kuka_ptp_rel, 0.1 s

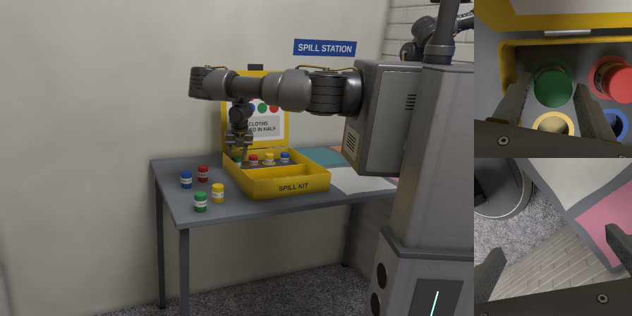R joints 132 17 -109 122 -63 31 111, 410 -109 1102, 0 0 -100, 100 -8 0, 110. L joints 87 64 -100 98 -66 -13 129, 528 481 863, 25 4 -97, 13 -99 -1, 48. Torso joints 724. Base. Camera -846 469 1340, 94 1 -33, 2 -100 4

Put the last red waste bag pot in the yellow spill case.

L: PTP_REL {A1 0.80, A2 0.14, A3 0.45, A4 0.29, A5 -1.17, A6 0.44, A7 0.28}
